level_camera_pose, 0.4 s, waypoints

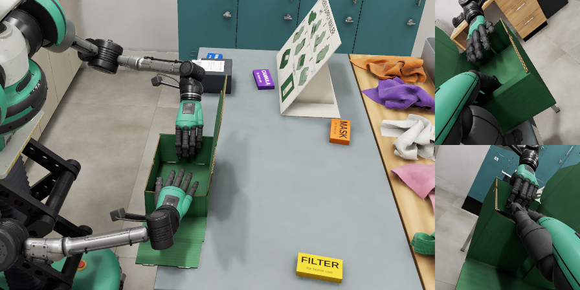R -106 910 942, -5 88 48, 21 -46 86, 27, tips 50 105 75, 26 141 100, 5 154 102, -18 145 97, -40 122 86. L -78 889 1172, -1 98 -17, 5 17 98, 48, tips 15 -23 124, 21 -85 125, 4 -87 125, -12 -85 122, -27 -80 109. Base. Camera 1719, 1 60 80, 100 -2 0
R474727485495588548521454586027t500500500i500500500m500500500r500500500l500500500 L480722543499598483505517598048t500500500i500500500m500500500r500500500l500500500 B500500500

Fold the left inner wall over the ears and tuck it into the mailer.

R473731486493588548522455586029t500499501i500502496m500501500r499500500l500497504 L482724542499600492504508600045t500497500i499501500r500501500l499502500
